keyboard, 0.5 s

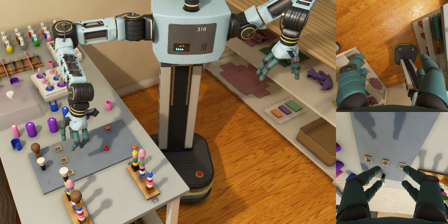R -323 951 856, -25 96 -15, 68 6 -73, 45, tips 19 -30 131, 19 31 131, -19 30 131, -19 -30 131. L 426 715 995, 0 100 0, -99 0 -10, 112, tips 19 66 131, 19 -66 131, -19 -66 131, -19 66 131. Base. Camera 1076, 2 68 74, 100 -4 0

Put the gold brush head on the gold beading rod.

R> a107 f20 w9 k6 e14 j4
